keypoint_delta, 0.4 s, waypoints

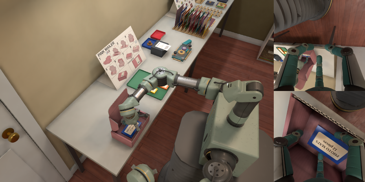R -20 1078 687, 14 96 25, -48 29 -83, 91, tips 0 -57 147, 43 30 147, -42 29 147. L 29 930 316, 8 93 37, -18 38 -91, 35, tips 0 26 147, 23 -13 147, -22 -13 146. Base. Camera 1105, 0 75 66, 100 0 0

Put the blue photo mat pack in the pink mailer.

R500502500499501497503499505t500500499i497501500m501502500 L500500500499502496500498504t500500500i500500500m500500500 B500500500
